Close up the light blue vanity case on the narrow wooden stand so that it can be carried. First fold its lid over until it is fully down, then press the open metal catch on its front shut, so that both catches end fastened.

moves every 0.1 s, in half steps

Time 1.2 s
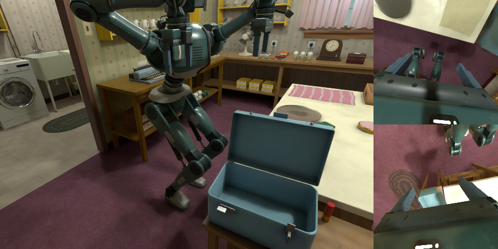C528 R492542432499600500555500583110e418488444 L575537471500600500444500417110e595495542

hold
hold
R502500496501498498500
R504500489503496495500
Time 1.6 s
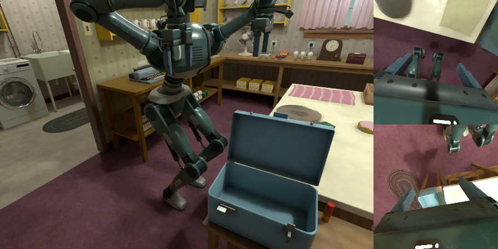C528 R492542431500600501555499584110e418488444 L575537471500600500444500417110e595495542

R507498479503494490500
R511496472503492486500e492534477
R513496464505488482500e490548469
R516498454506484481500e493556462
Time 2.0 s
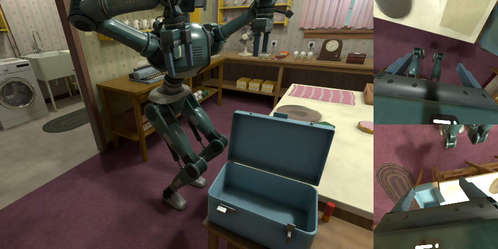C528 R494541424511599505548490587110e416495439 L575537471500600500444500417110e595495542

R520502447507482479500e498560458
R525508443507480479500e505566453
R527514437506476476500e514572450
R533522436506472476500e523578446
